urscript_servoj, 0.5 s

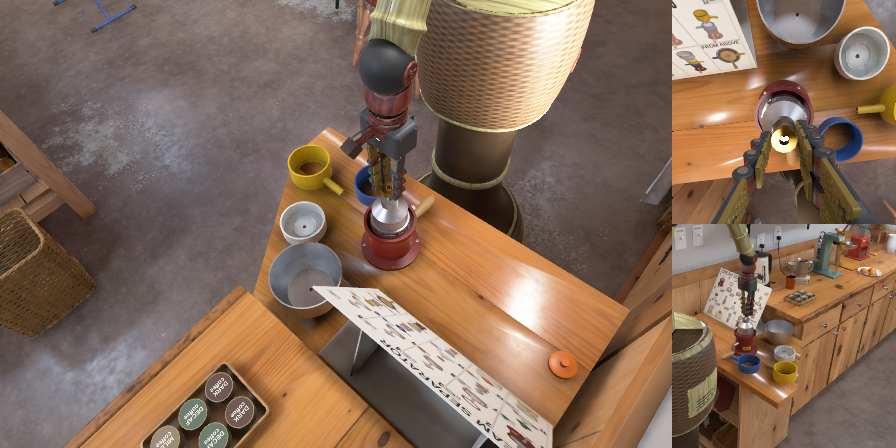R joints 96 24 36 87 0 32 -167, -30 -566 234, 0 0 -100, -94 34 0, 30. Torso joints 410. Base. Camera 209 -1047 921, -35 43 -83, 87 49 -11
servoj([1.6770, 0.4266, 0.6252, 1.5222, 0.0028, 0.5637, -2.9069])
rq_move(197)
set_torso([0.410])
set_base([0.000, 0.000, 0.0000])

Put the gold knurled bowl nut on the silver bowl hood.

servoj([1.6753, 0.4351, 0.6285, 1.5182, 0.0027, 0.5556, -2.9050])
rq_move(211)
set_base([0.000, 0.000, 0.0006])
